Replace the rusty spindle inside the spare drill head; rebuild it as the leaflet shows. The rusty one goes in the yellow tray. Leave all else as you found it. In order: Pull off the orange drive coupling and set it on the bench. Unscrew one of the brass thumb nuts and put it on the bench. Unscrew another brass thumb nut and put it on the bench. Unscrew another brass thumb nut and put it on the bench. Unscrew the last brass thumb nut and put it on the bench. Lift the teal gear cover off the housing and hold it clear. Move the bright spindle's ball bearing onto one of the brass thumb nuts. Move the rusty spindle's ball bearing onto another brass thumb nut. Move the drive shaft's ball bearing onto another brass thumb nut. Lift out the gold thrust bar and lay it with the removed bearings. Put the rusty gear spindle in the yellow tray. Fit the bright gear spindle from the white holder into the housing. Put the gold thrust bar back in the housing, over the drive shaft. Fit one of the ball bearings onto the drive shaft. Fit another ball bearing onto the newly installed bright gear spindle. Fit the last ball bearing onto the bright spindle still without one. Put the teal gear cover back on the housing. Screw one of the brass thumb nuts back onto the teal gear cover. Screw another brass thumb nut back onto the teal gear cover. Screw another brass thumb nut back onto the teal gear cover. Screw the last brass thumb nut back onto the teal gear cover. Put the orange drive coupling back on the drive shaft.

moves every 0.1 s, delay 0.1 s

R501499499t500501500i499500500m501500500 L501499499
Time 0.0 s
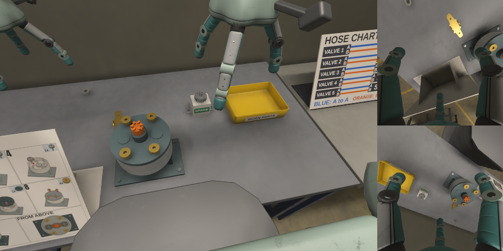C552 R516554322500600500402500482142t500418647i571541647m429541647e582520326 L403570351500600500598500518142t500582647i571459647m429459647e381519284

R497501499t500509500i492496500m508496500
R491504499500499500500t500512500i490494500m510494500
R483508499500498500500t500511500i491494500m509494500
R476512500500496500500t500507499i491495499m509495499
R471515501500496500500t500506500i491495500m509495500
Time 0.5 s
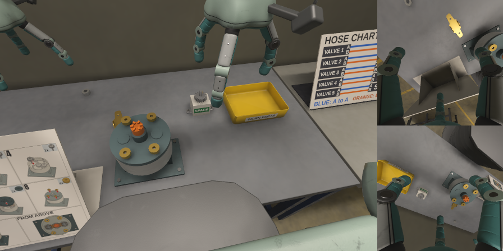C552 R513556322500600500402500481121t500431647i560534647m440534647e577521328 L403570351500600500598500518142t500582647i571459647m429459647e381519284

R468517501500496500500t500505500i491495500m509495500
R466517501501496500500t500506500i490494500m510494500
R465518500501496500500t500507500i490494500m510494500 L501498498
R464518500501496501500t500508500i490494500m510494500
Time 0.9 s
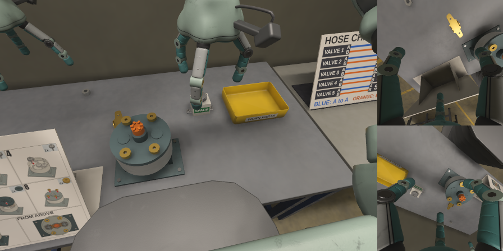C552 R503562323501600500403501476098t500439647i548528647m452528647e567524332 L403570351500600500598500518142t500582647i571459647m429459647e381519284

R464518500500495501500t500508500i490494500m510494500
R465518501500495501500t500508500i490494500m510494500
R465518501500496500500t500508500i490494500m510494500
R465519501500496500500t500509500i495497500m505497500
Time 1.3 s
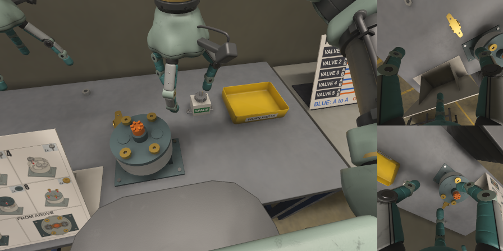C552 R491568323500600500404500471073t500449647i536521647m464521647e556527335 L403570351500600500598500518142t500582647i571459647m429459647e381519284

R465518500500496500500t500512500i495497500m505497500
R466519500500496501500t500512500i496498500m504498500
R466519500500496501500t500501499i497498499m503498499
R467521501501496501500t500512496i482490493m518490493
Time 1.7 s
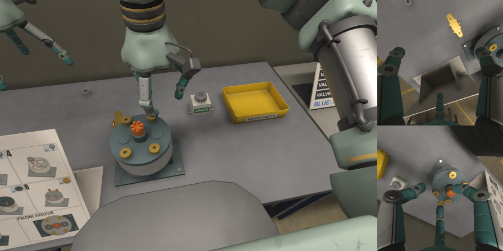C552 R480574324501600499406500467054t500463647i530517647m471517647e545531336 L403570351500600500598500518142t500582647i571459647m429459647e381519284

R468522501501495501500t500505500i499500500m501500500
R471523501501495500500t500513497i486492495m514492495
R474523500500495500500t500498502i508504503m492504503
R481522500500496500500
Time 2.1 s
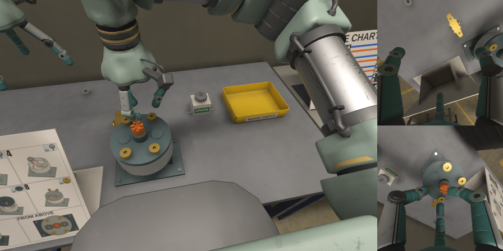C552 R469581325500600500407500462031t500472644i519511644m481511644e536535336 L403570351500600500598500518142t500582647i571459647m429459647e381519284

R488520500500497501500t500495502
R495514499
R499508499i502501500
Rm499501500
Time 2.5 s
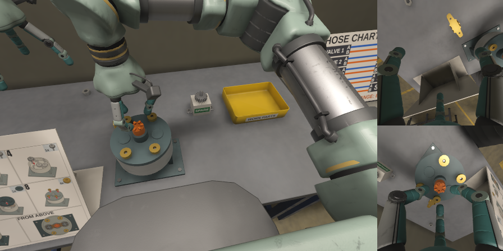C552 R465588325500600500409500459049t500467647i528516647m472516647e533539336 L403570351500600500598500518142t500582647i571459647m429459647e382519284

hold
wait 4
R502498498
R503497498
hold
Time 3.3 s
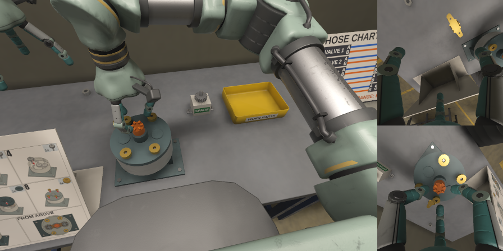C552 R465588325500600500409500459050t500467647i529516647m471517647e533539336 L403570351500600500598500518142t500582647i571459647m429459647e381519284

R502498499
hold
hold
R501510500
R501522500
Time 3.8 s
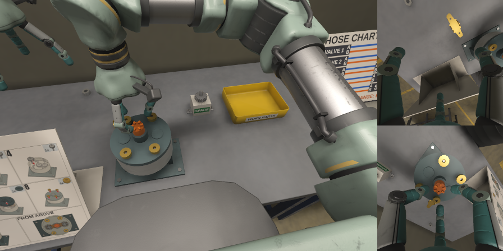C552 R465588325500600500409500459050t500467647i529516647m471517647e533539336 L403570351500600500598500518142t500582647i571459647m429459647e381519284

R502531500
R502532500
R501522500
R501512499
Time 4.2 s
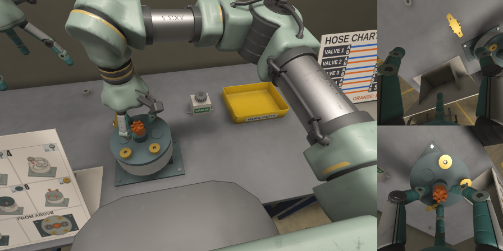C552 R465598325500600500409500459050t500467647i529516647m471517647e534546337 L403570351500600500598500518142t500582647i571459647m429459647e381519284

hold
hold
hold
Rt500504500i496498500m504498500
Rt500512500i490494500m511494500
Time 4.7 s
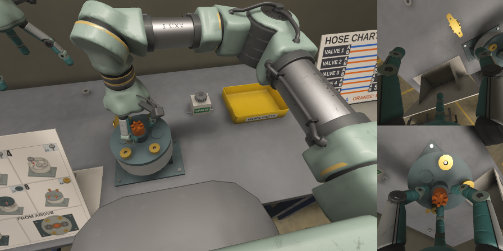C552 R465600325500600500409500459050t500467647i529516647m471517647e534547337 L403570351500600500598500518142t500582647i571459647m429459647e381519284

Rt500512500i490494500
Rt500511500i489494500m511494500
Rt500506497i492496496m508495496
Rt500515492i481489489m519489488
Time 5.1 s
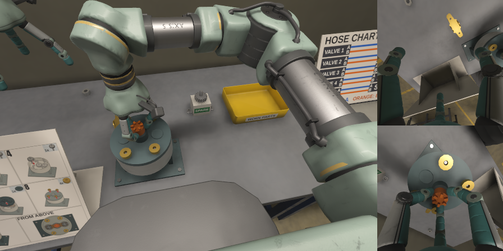C552 R465599325500600500409500459028t500478648i519511647m481511648e534547337 L403570351500600500598500518142t500582647i571459647m429459647e381519284

Rt500524485i471483478m529482477
Rt500525485i470483478m531482477
Rm530483478
R502493499
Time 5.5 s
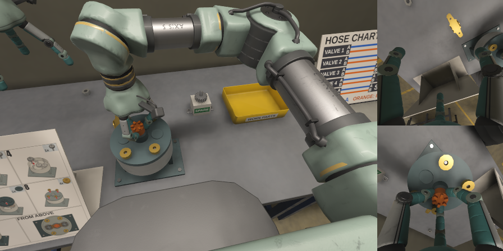C552 R465600325500600500409500459025t500480645i518510646m482510646e534547337 L403570351500600500598500518142t500582647i571459647m429459647e381519284

R501489499t500524487
R501486499
R501484500
R503479503
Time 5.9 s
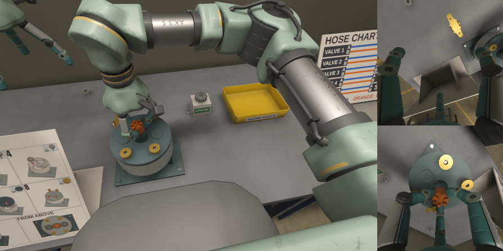C552 R465598325500600500409500459025t500480645i518510646m482511646e534546337 L403570351500600500598500518142t500582647i571459647m429459647e381519284

R506474511
R512478529
R518484549
R523491565
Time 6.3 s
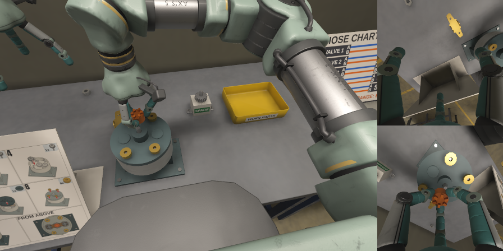C552 R467590333500600500409500459025t500480645i518510646m482511645e537540337 L403570351500600500598500518142t500582647i571459647m429459647e381519284

R526498573
R526510574
R525524571501499500500
R522542561
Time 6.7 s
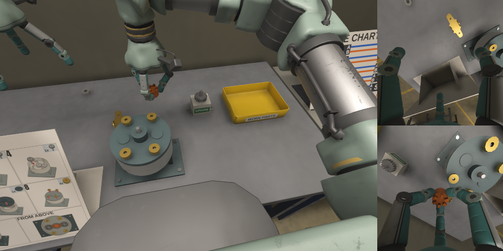C552 R475593356500600499409499459025t500480645i518510646m482511645e543539337 L403570351500600500598500518142t500582647i571459647m429459647e381519284

R519557551
R515569537e496549505
R511576527
R507579517
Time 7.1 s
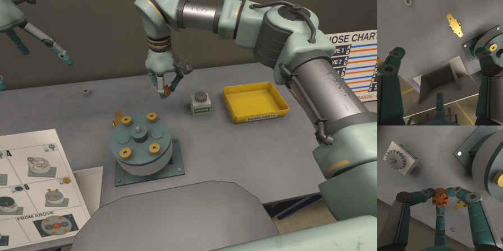C552 R480613371500600499409500458025t500480645i518510646m482511645e543552339 L403570351500600500598500518142t500582647i571459647m429459647e381519284

R505578510
R504569505
R503556501
R502539500i471482478m529482479
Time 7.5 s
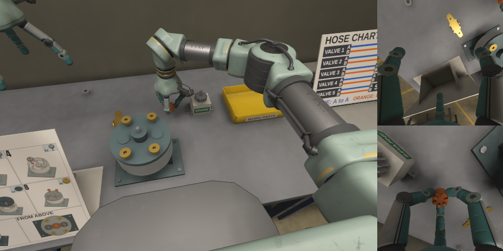C552 R481636374500600500409500458025t500480645i518510646m482511645e541567338 L403570351500600500598500518142t500582647i571459647m429459647e381519284

R501525499
R501513499
hold
hold
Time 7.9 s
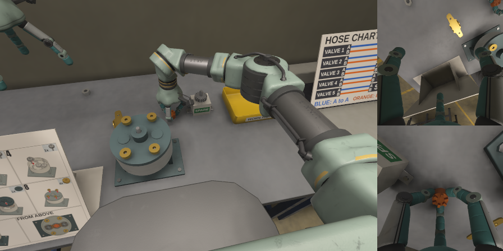C552 R481643374500600500409500458025t500480645i518510645m482510646e541572337 L403570351500600500598500518142t500582647i571459647m429459647e381519284

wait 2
Rt500513494i484490491m516490491
Rt500501500i499500500m501500500
Rt500499500i501501500m499501500
Rt500498500i502501500m498501500
Rt500497499i502501499m498501499
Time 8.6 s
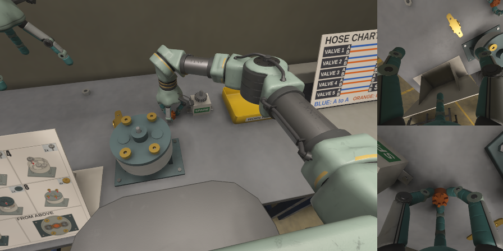C552 R481643374500600500409500458030t500477646i520512646m480512646e541572337 L403570351500600500598500518142t500582647i571459647m429459647e381519284

Rt500493500i505503500m494503500
Ri506503500m494503500
R501498499i505503501m495502501
Rt500498501
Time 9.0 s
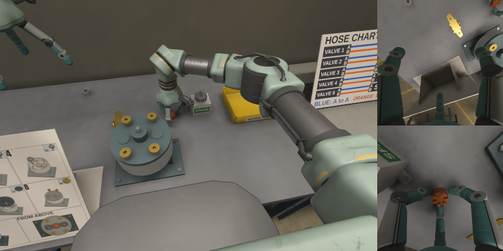C552 R481643374500600500409500458043t500471646i526515646m475515646e541572337 L403570351500600500598500518142t500582647i571459647m429459647e381519284

hold
Rm499501500
R501497499
R501490499
R501478498
R501461498
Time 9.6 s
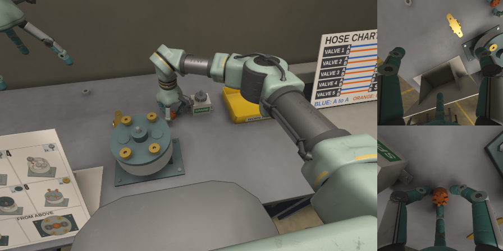C552 R481642374500600500409500458046t500469647i527515646m473516646e541570337 L403570351500600500598500518142t500582647i571459647m429459647e381519284

R501444496
R500430494
R499422489
R497420482
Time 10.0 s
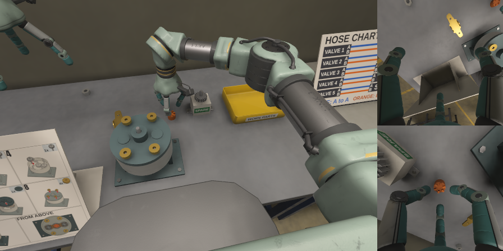C552 R481624373500600501409500458046t500469647i527515646m473516646e543558339 L403570351500600500598500518142t500582647i571459647m429459647e381519284

R494422473
R491430461
R487442448
R484459437
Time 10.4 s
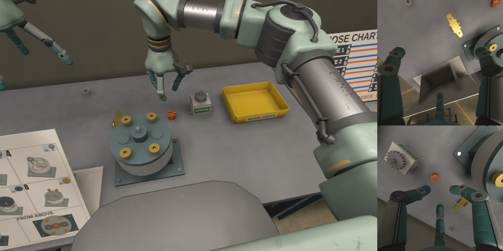C552 R478600364500600501409500458046t500469647i527515646m473516646e544543338 L403570351500600500598500518142t500582647i571459647m429459647e381519284

R483479431e490496499
R485498439499499500500e490507500
R489515455e490519502
R494519474
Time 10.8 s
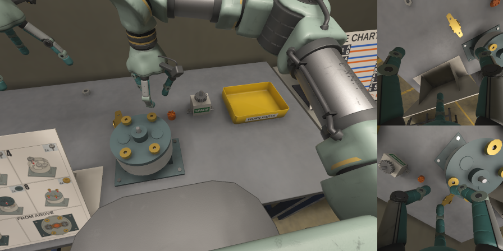C552 R472594344500600501409500458046t500469647i527515646m473516646e542543338 L403570351500600500598500518142t500582647i571459647m429459647e381519284

R498514488
R500506495500500500500
hold
hold
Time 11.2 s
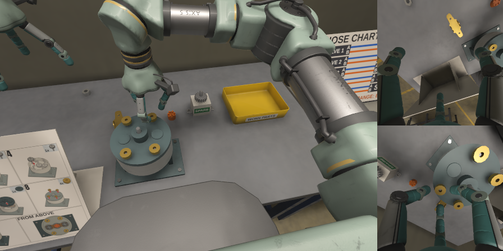C552 R471599340500600500409500458046t500469647i527515646m473516646e541546338 L403570351500600500598500518142t500582647i571459647m429459647e381519284

hold
Rt500504500i497498500m503498500
Ri496498500m504498500
Rt500501500i499499500m501499500
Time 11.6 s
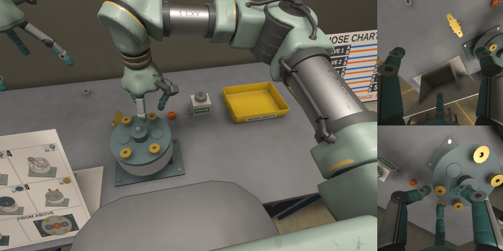C552 R471599340500600500409500458041t500472647i525514647m475515646e541546338 L403570351500600500598500518142t500582647i571459647m429459647e381519284

Rt500508497i490494496m510494496
R502500499t500501500i499499500m502499500
R502503499t500508498i491495497m509495497
R502507499t500497501i503502502m497502502
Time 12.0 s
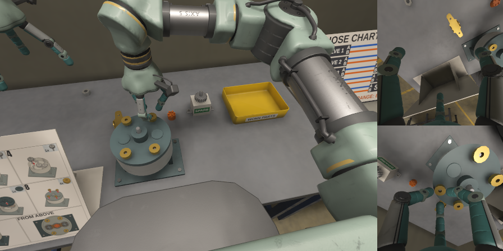C552 R471599340500600500409500458029t500477646i519511645m481511645e541546338 L403570351500600500598500518142t500582647i571459647m429459647e381519284

R501510499500501500500
R501511499
R501511499
R501510499
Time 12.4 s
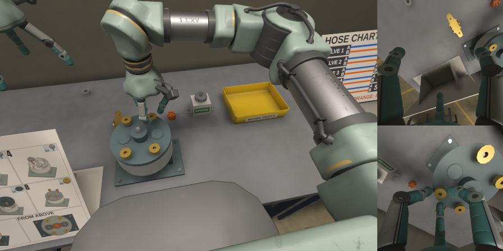C552 R471603340500600500409500458036t500474646i522513647m478513647e541549338 L403570351500600500598500518142t500582647i571459647m429459647e381519284

R501507499
hold
hold
hold
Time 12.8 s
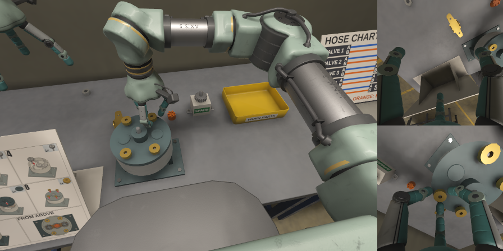C552 R471605340500600500409500458036t500474646i522513647m478513647e541550339 L403570351500600500598500518142t500582647i571459647m429459647e381519284

hold
Rt500504500i495498500m504497500
R502499499500498500500
R502499499500493500500t500504500i495497500m505497500
R501499499500486500500t500504500i496497500m505498500
R501498499500473500500t500504500m504498500
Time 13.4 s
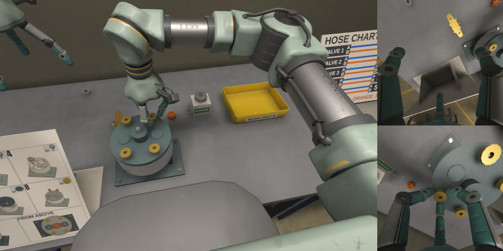C552 R471605340500600500411500455026t500478646i518511647m481510647e541550338 L403570351500600500598500518142t500582647i571459647m429459647e381519284

R501498499500460500500t500501500i497498499m503499499
R501499499500447500500t500506497i489493494m511494494
R502499499500438500500t500513493i482488489m518490489
R502498499500433500500i483488489
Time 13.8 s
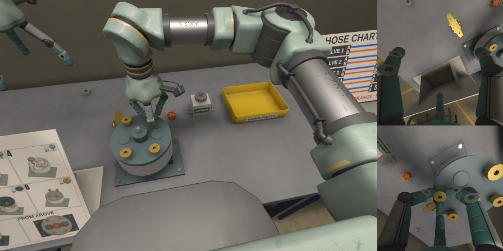C552 R471605340501600500439500421022t500481646i515511647m484509646e541546338 L403570351500600500598500518142t500582647i571459647m429459647e381519284

R502498499500430500500t500514493i482486488m519489489
R501498500500429500500t500514493i482486488m519489488
R501498500500429500500
R501498500500430500500i482485488
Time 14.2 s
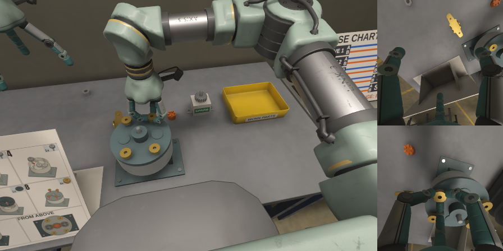C552 R471605340501600500511500401021t500481645i515511646m485509646e541541338 L403570351500600500598500518142t500582647i571459647m429459647e381519284

R501498500500430500500
R501498500500430500500
R501498500500429500500
R501498499500429500500
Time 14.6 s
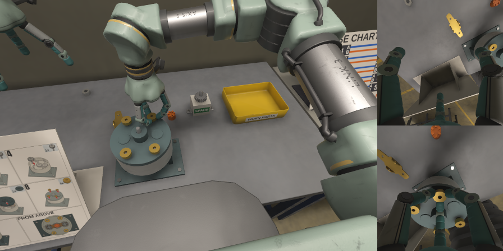C552 R471605340501600500577500436020t500481645i515510646m485509646e541537337 L403570351500600500598500518142t500582647i571459647m429459647e381519284

R501498499500429500500e498493498
R500498499500429500500
R500498499500429500500
R500498499499429500500
